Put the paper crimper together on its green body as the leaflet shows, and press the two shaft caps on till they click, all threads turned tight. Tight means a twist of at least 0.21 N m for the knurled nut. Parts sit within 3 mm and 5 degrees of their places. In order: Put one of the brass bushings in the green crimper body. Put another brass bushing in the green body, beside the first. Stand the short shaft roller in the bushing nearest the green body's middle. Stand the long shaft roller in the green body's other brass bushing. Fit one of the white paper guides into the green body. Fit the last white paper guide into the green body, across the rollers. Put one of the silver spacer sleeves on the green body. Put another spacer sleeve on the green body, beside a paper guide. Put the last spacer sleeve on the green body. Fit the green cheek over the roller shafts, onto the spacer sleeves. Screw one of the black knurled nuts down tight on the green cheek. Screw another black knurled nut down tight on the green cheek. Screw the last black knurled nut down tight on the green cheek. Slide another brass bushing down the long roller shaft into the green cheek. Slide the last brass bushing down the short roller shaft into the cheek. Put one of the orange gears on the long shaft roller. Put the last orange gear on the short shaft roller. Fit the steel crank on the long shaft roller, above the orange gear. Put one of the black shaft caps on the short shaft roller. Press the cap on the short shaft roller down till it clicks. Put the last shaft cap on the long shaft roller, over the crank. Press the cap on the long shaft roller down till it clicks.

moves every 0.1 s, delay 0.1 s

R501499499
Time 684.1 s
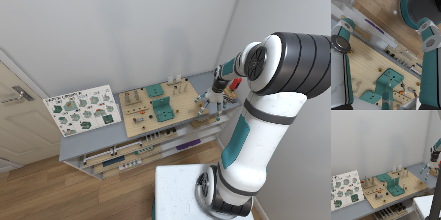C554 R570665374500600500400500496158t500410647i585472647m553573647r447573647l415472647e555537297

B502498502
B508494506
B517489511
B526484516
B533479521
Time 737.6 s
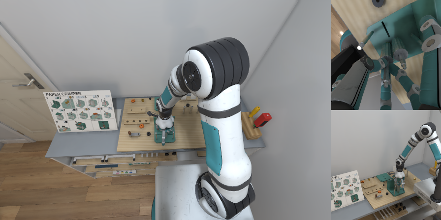C554 R503692351500600498598501521004t500491646i590471645m507509646r494508647l411471645e527543305

hold
hold
R501499499
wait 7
Rt500515490m492488491r509487490
Rt500505498m497496498r503496498
Rt500499500m500501500r500501500
Rm500501500
Rt500500499m500501499r499500499
Rt500500499m500501499r499500499
Rt500497499m502502499r498502499
Rt500492500i509497495m504506500r496507500l491497495
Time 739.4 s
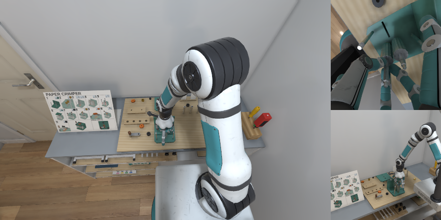C554 R503692351500600498598501521009t500488646i590471645m508511646r492510647l411471645e527543305

Rt500492500i513496492r496506500l487496492
Rt500495501i514495491m502503501l487496492
Ri513496491r499501500l488496492
Ri511496492l491497494
R501497499i508497494l492497494
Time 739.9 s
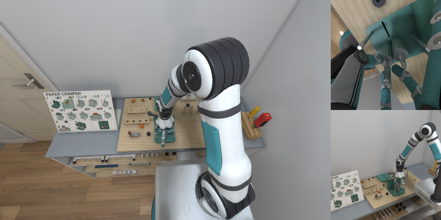C554 R503692351500600498598501521023t500480647i607465635m511516647r488516646l395466636e527543305

R501488499l494498495
R501477500i502499498
R502462502500499500500
R506455509500496500500i501500499
R514465528500488500500
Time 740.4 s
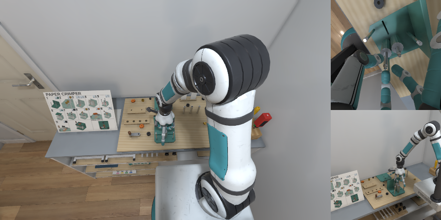C554 R504678353500600498597501523023t500480647i613463629m511516647r489515646l388464630e532537295

R521481546500481500500
R525493555500478500500l499500499
R525497556501478500500
R525499556501478500500
R526501555501478500500
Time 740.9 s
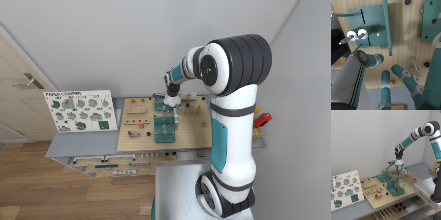C554 R514673378500600498584501555023t500480647i613463629m511516647r488515646l387464629e535541304

R526503555501477500500
R525503555501477500500
R525504555501478500500
R525506554502478500500
R525508554502478500500
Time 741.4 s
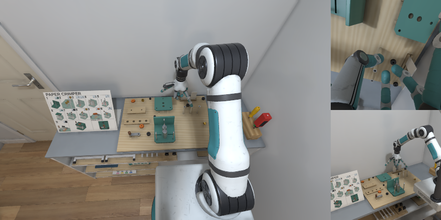C554 R528675408500600498554501584023t500480647i613463629m511516647r488515646l387464629e539554323

R524510553501478500500
R523513551501479500500
R520517544501482500500
R514519528501489500500
R507518512502495500500
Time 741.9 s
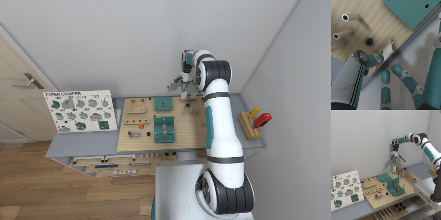C554 R539683434500600499519501598023t500480647i613463629m511516647r488515646l387464629e544578340

R502510503502498500500
R500503499
hold
hold
hold
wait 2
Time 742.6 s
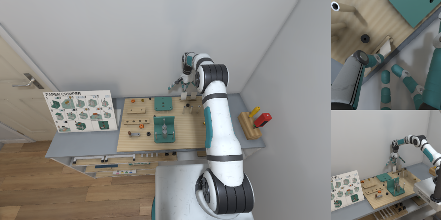C554 R540687436500600500516500599023t500480647i613463629m511516647r488515646l387464629e544583343

R500499499
hold
hold
R501501499
R502510498m501501500r500501500
R502520498500501500500
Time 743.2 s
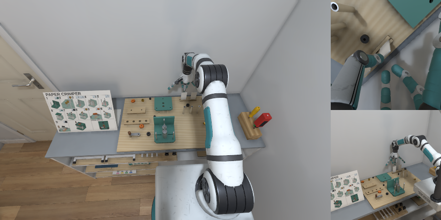C554 R540688437500600500516500599023t500480647i613463629m511516647r488515646l387464629e544583343

R501525498
R501523499
R501513499
R501504499
hold
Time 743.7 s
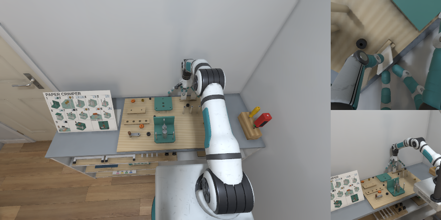C554 R540698436500600500517500598024t500480647i613463629m512517647r488516646l387464629e544589345

hold
Rt500504500m498497500r502497500
Rt500506500m497496500r502496500
Rt500506500m497496500r503496500
Rt500506500m497496500r503496500
Rt500506500m497496500r503496500
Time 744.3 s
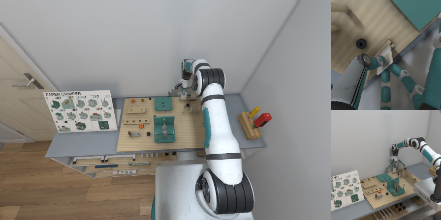C554 R540698436500600500517500598014t500486647i613463629m509513647r491513647l387464629e544589345

Rt500506500m497495500r503496500
Rt500506500m497495500r503496500
Rt500501499m496495499r500499499
Rm495494502
Rt500506497m496495499r503495497l501500501
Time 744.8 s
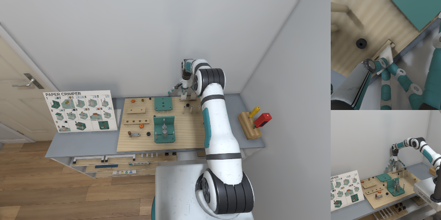C554 R540698436500600500517500599005t500491648i613463629m506508648r492511648l387464629e544589345

Rt500512494i496501504m495494493r506492496l504501504
Rt500517491i494502505m492490488r508489493l506502505
Ri494502505m492489489r508489493l506502505
Ri494502505l506502505
Ri494502505r507488493l506502505
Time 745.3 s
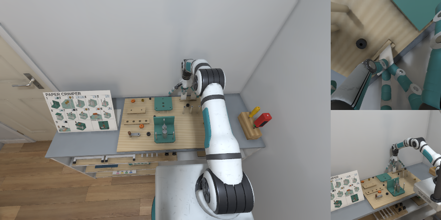C554 R540698436500600500517500599003t500494647i607465634m506508648r494510647l393466634e544589345

Ri494502505l506502505
Ri494502504l506502504
R501493499i494502504l505501503
R501483499
R498472492i495502503l505501503
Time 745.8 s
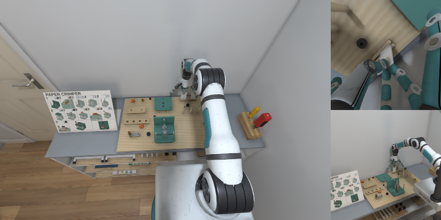C554 R540696436500600500517500599003t500494647i598468641m506508648r494510647l402468641e544589345

R494463480
R490460467t500513492m491488490
R486465456i497501501l502501501
R483472449
R482477446i497501501l501501500
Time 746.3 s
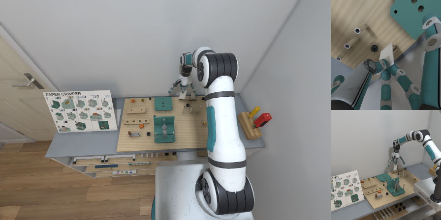C554 R535679421500600501517499598002t500494647i593470644m506508647r494509647l406469643e543567334

R482481445i497501501l502501501
R482483444
R482485443m492487491l503501501
R481486443
R481488443499499500500
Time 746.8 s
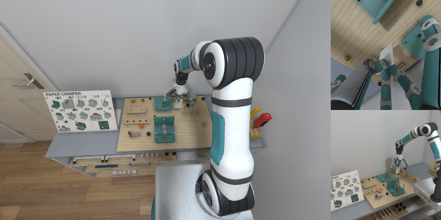C554 R524669392500600501517499598002t500494647i589471645m506508647r494509647l410471645e539546313

R481490443
R482492444
R483494446
R486499457
R492507473
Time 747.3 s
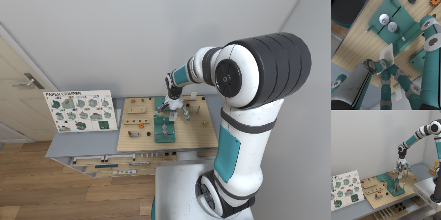C554 R513665361501600501516499599002t500494647i589471645m506508647r494509647l410471645e538534290

R497510488
Rr508490492l501500500
R501501499
R501499499
hold
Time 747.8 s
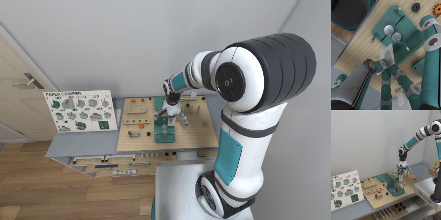C554 R512668358501600500516500599002t500494647i589471645m506508647r494509647l411471645e538534290

R501503500499499500500
R501511501498499500500
R500520502496498499500
R499528504494497498500
R499533505494497497500
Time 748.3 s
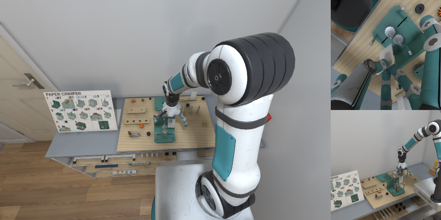C554 R512675359502600496514504599002t500494647i589471645m506508647r494510647l412471645e536536295

R499534505494497497500
R500530503494497498500
R501524502496497498500
R501515501498498499500m492486490r508490493
hold
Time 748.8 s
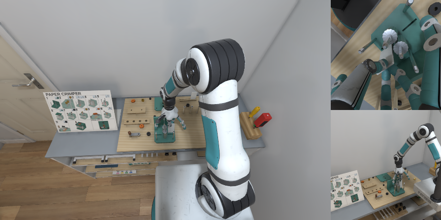C554 R512691360507599485509514599002t500494647i589471645m506508647r494510647l412471645e529547311

R501500499500500500500
hold
hold
R501500499
R501502497501501499500
R501503496502502497500
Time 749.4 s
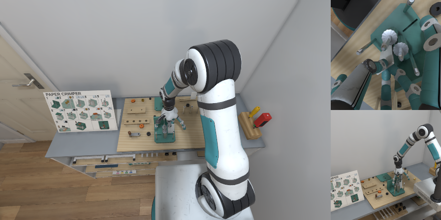C554 R511692361507599485509514599002t500494647i589471645m506508647r494510647l412471645e529548313

R500504496502502497500
R501504496502501498500
R501504497
R501504498
R501504499
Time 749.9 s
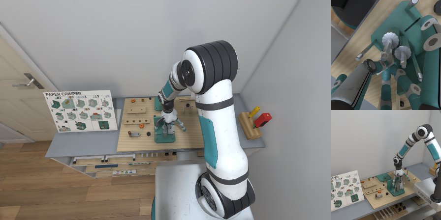C554 R512694359511599488512511599002t500494647i589471645m506508647r494510647l412471645e527549313

R501504499
R501499499
hold
hold
hold
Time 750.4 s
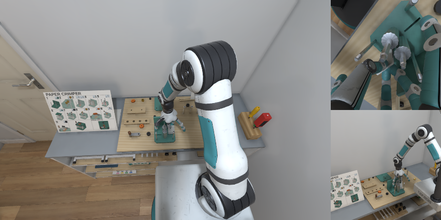C554 R511695359511599488512511599002t500494647i589471645m506508647r494510647l412471645e527549313

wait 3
R501499501
R501499502t500512493m493486490r509490493
R501500503
R501500501501500500500
R501501497502500500500
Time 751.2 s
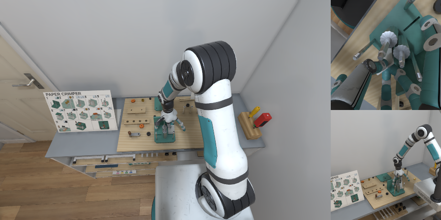C554 R511695360511599488512511599002t500494647i589471645m506508647r495510647l412471645e527549314

R501502495504500500500
R501503494504500500500
R501499501499500500500
hold
hold
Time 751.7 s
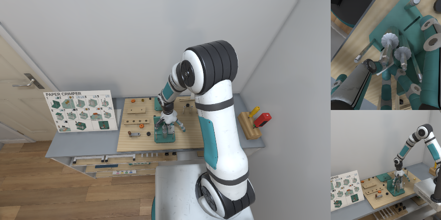C554 R511695360511599491512508599002t500494647i589471645m507507647r495510647l412471645e527549313

Rm492486490r507490493
hold
hold
R501493500
R501488501
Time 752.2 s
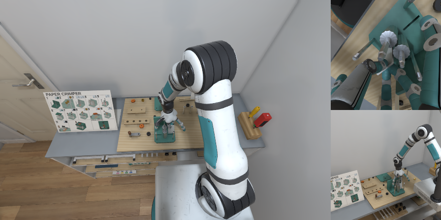C554 R512695360511599490512509599002t500493647i589471645m507507647r495509647l412471645e527548313

R501490500
hold
hold
hold
hold
Rt501513492
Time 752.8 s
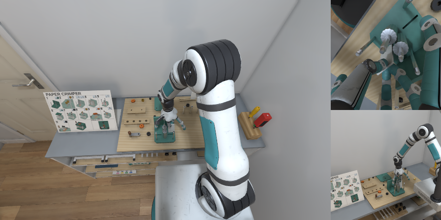C554 R512692361511599490512509599002t500493647i589471645m507507647r495509647l412471645e528547311

R501501498t501513492
R501503497t501513492
R501504496499500500500t501513492r506490493
R501504496t501513492r506490494
R501504497t501513492
R501503498t502513492
